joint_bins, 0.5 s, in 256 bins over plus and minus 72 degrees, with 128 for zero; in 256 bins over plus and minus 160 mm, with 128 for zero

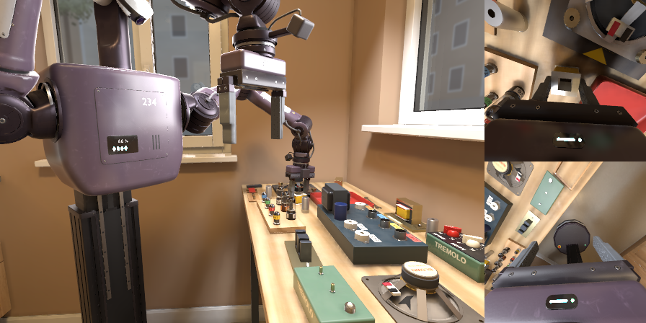R joints 159 -7 -135 91 -26 67 -159, 440 58 316, 0 0 -100, 0 -100 0, 110. L joints 36 120 -78 94 -53 24 47, 174 650 33, -3 -6 -100, 45 89 -7, 53. Torso joints 685. Base. Camera 721 -278 338, -67 73 -15, 74 68 -2

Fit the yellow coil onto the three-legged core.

128 128 128 128 128 128 128 255 127 138 141 135 117 133 126 115 128 128 128 128
